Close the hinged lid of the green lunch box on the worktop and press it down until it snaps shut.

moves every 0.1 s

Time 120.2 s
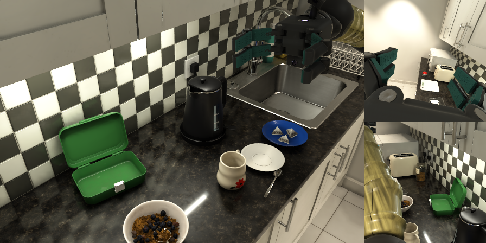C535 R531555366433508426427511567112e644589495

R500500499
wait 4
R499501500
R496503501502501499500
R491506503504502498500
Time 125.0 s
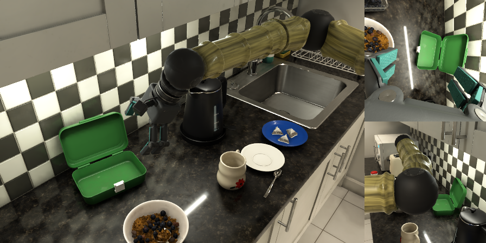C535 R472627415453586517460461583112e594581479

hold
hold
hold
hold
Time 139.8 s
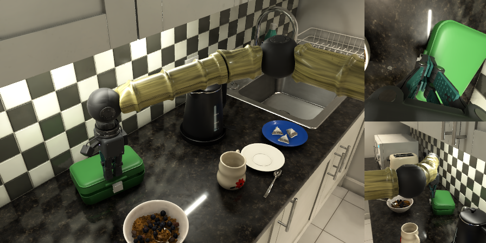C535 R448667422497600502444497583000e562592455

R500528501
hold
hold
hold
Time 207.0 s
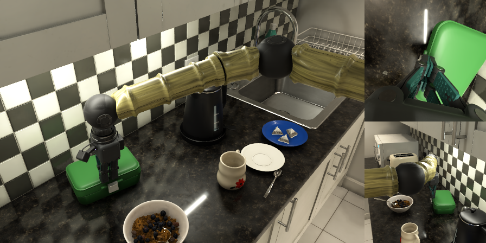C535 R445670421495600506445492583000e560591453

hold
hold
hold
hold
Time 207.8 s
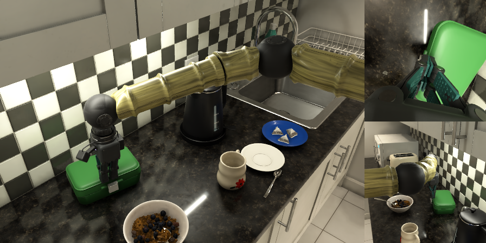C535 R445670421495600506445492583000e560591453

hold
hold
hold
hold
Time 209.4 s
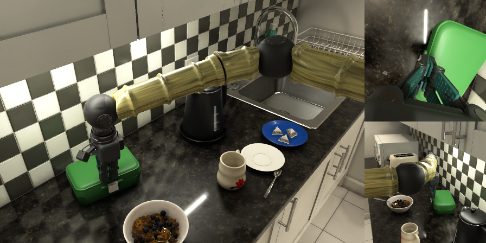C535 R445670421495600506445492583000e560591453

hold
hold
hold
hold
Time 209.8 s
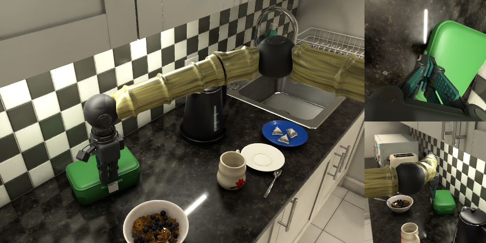C535 R445670421495600506445492583000e560591453

hold
R501510501
R502498499
R503486498
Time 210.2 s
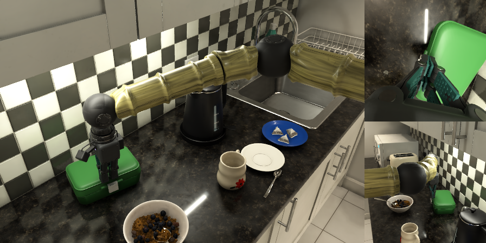C535 R445669421496600506445493583000e560590453

R504476497
R504480497
hold
hold
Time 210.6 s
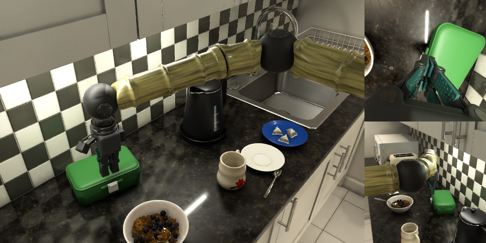C535 R446662420495600505445493583000e561587454

hold
hold
hold
R501499498
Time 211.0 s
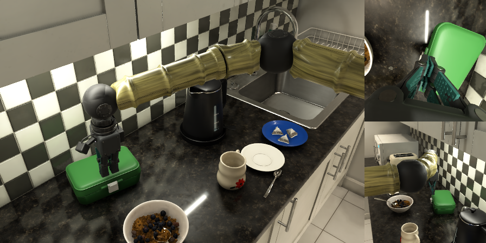C535 R446663420496600505445493583000e561587454

R501500498
R501500500
hold
R501499499
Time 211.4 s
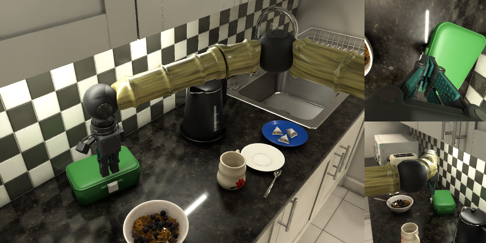C535 R446663420496600505445494583000e562587455

hold
hold
R502498499500500501540
R510490497501500505540
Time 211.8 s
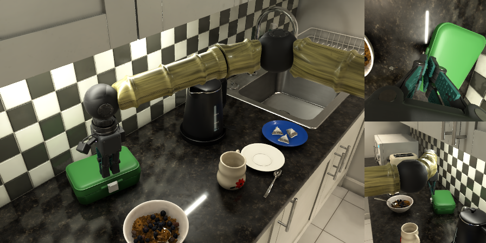C535 R447662420494600505445492583014e562587455

R521481494501500508540e526496525
R531474492502499511540
R536473491502499514540
R538476489502499515540
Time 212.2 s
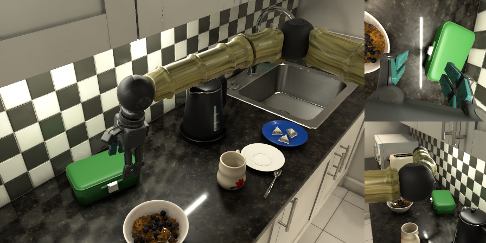C535 R460651416475596508447479582088e577584468

R538481489502500515532
R532487490502500512500
R524493493501499509500
R512498496
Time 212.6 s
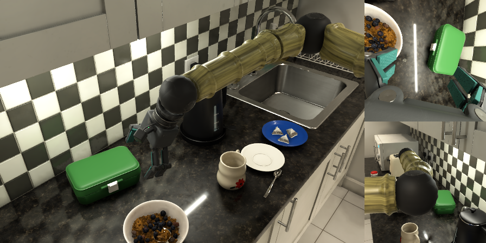C535 R473646413459590511451468581112e592583478

R504500498500500501500
hold
hold
hold
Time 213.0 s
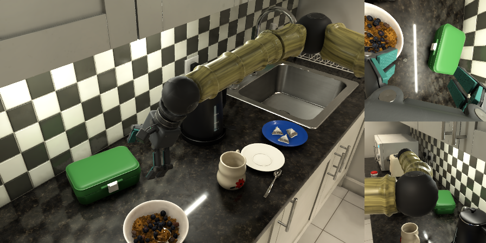C535 R473646413458590511451468581112e593583479

hold
R499500500
R499501500
hold
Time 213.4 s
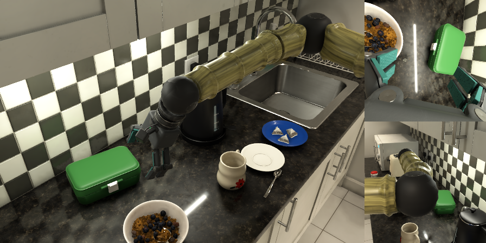C535 R473647413459590511451468581112e593583479

hold
R500499499
hold
hold
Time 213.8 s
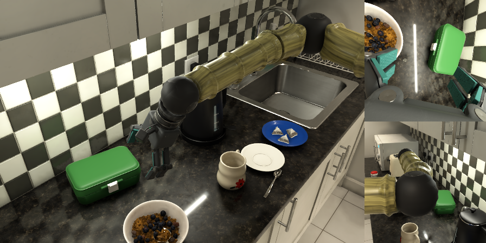C535 R473647413459590511451468581112e593583479

hold
hold
hold
hold
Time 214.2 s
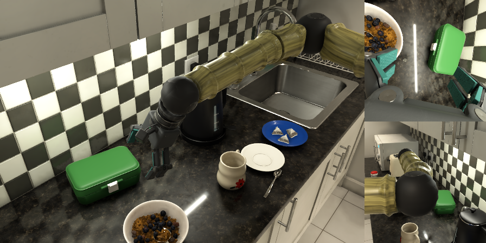C535 R473647413459590511451468581112e593583479

hold
hold
hold
hold
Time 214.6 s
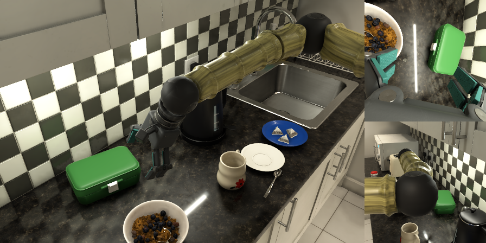C535 R473647413459590511451468581112e593583479

hold
hold
hold
hold
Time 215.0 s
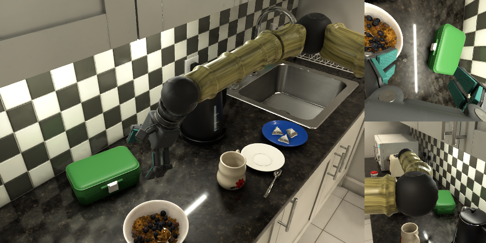C535 R473647413459590511451468581112e593583479

hold
hold
hold
hold
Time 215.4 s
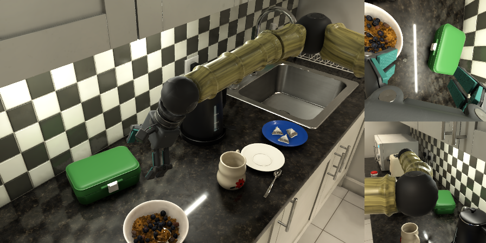C535 R473647413459590511451468581112e593583479

hold
hold
hold
hold
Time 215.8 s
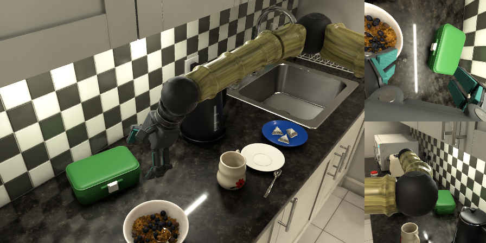C535 R473647413459590511451468581112e593583479

hold
hold
hold
hold
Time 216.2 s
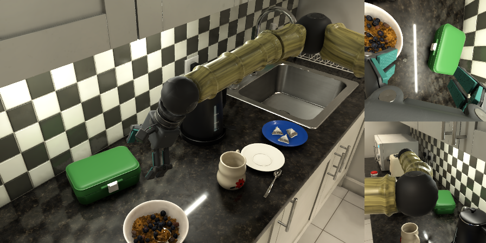C535 R473647413459590511451468581112e593583479

hold
hold
hold
hold
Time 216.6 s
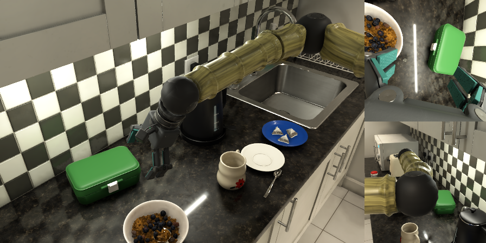C535 R473647413459590511451468581112e593583479

hold
hold
hold
hold
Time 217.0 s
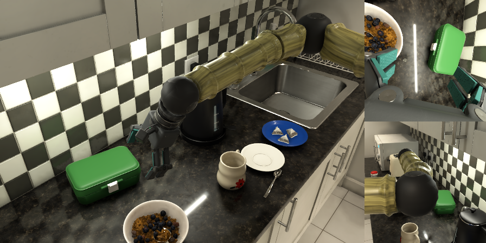C535 R473647413459590511451468581112e593583479

done
